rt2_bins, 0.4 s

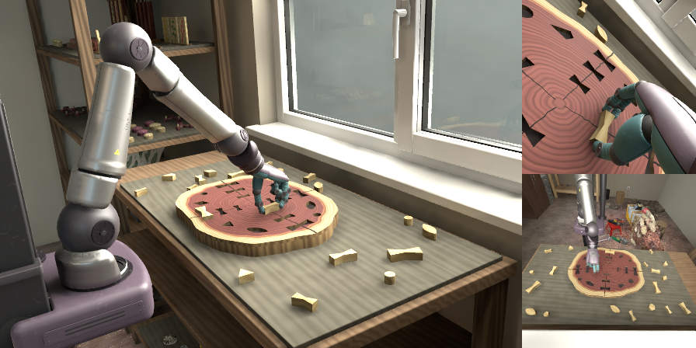R 551 137 66, 1 0 -100, 99 11 1, 43, tips 15 17 124, 24 74 125, 6 74 125, -10 43 56, -22 42 51. Base. Camera -94 -978 582, 46 83 -31, 86 -50 -6

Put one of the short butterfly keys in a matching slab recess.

0 128 128 122 128 128 128 181 128 128 128 128 128 128 128 128 128 128 128 128 128 128 128 128 128 128
